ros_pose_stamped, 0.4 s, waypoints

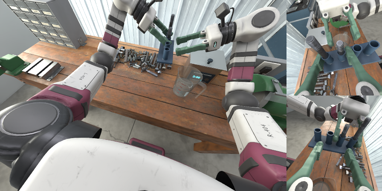R 502 -9 282, -10 91 -41, 99 10 0, 59. L 531 48 285, 6 -82 -57, -100 -8 1, 55. Camera 116 21 505, 48 15 -86, 30 -95 0
right_pose: {position: {x: 0.5016, y: -0.0086, z: 0.2821}, orientation: {x: -0.562, y: -0.622, z: -0.364, w: 0.406}}
right_gripper: {position: 0.0595}
left_pose: {position: {x: 0.5307, y: 0.0478, z: 0.2855}, orientation: {x: 0.653, y: -0.601, z: 0.336, w: 0.316}}
left_gripper: {position: 0.0554}

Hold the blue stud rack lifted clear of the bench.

right_pose: {position: {x: 0.5000, y: -0.0096, z: 0.2828}, orientation: {x: -0.562, y: -0.622, z: -0.365, w: 0.405}}
right_gripper: {position: 0.0600}
left_pose: {position: {x: 0.5320, y: 0.0271, z: 0.2905}, orientation: {x: 0.652, y: -0.602, z: 0.338, w: 0.313}}
left_gripper: {position: 0.0460}
